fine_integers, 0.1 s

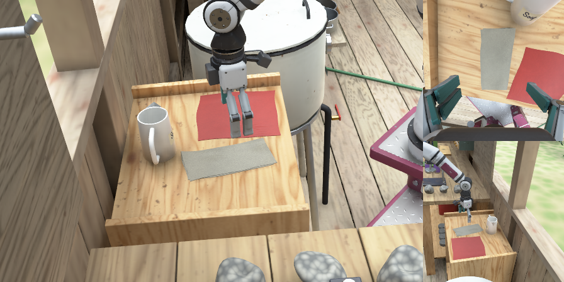R 619 -344 914, 1 0 -100, -54 -84 -1, 120. Camera 1288 338 1590, -52 -60 -61, -69 71 -10
61891,-34352,91405,-30109,8782,-205,11998

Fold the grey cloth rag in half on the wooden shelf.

61670,-33904,91477,-30081,8770,-137,12000
